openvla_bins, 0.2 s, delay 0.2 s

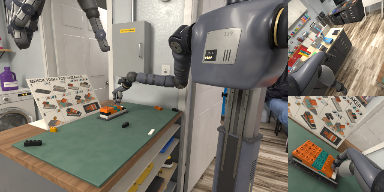R -184 53 1132, -5 98 21, -86 -15 49, 0, tips 12 40 124, 22 44 123, 6 49 125, -10 41 59, -22 41 53. L -120 -85 260, -2 98 21, 84 -10 54, 96, tips 15 12 123, 21 -106 124, 4 -106 125, -13 -107 122, -28 -104 102. Base. Camera 371, 2 -98 -21

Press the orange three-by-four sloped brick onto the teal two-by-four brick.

128 113 124 128 128 128 38 128 117 129 129 138 128 128 139 128 128 127 130 128 127 132 128 128 128 128 128 128 255 128 128 128 128 128 128 128 128 128 128 128 128 128 128 128 128 128 128
